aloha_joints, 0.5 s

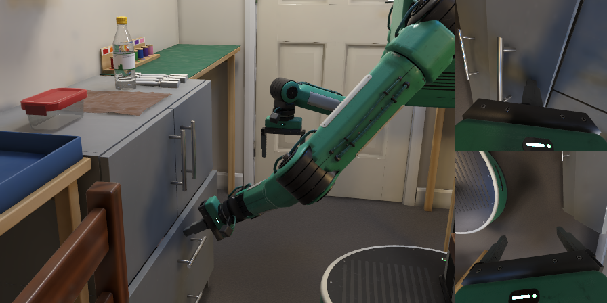R joints 12 27 -31 116 32 -110 131, 439 -200 589, 0 0 -100, 100 0 0, 108. L joints 41 21 -90 70 -24 -53 16, 662 104 444, 86 1 -51, 51 0 86, 0. Torso joints 478. Base. Camera 249 1363 1127, 22 -92 -32, -97 -23 0
[0.708, 0.358, -1.579, 1.224, -0.420, -0.920, 0.273, 0.00, 0.215, 0.478, -0.549, 2.030, 0.551, -1.915, 2.290, 0.98, 0.478, 0.000, 0.000, 0.000]

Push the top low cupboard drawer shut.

[0.717, 0.345, -1.574, 1.192, -0.418, -0.894, 0.272, 0.00, 0.215, 0.478, -0.549, 2.031, 0.551, -1.915, 2.290, 0.98, 0.478, 0.000, 0.000, 0.000]
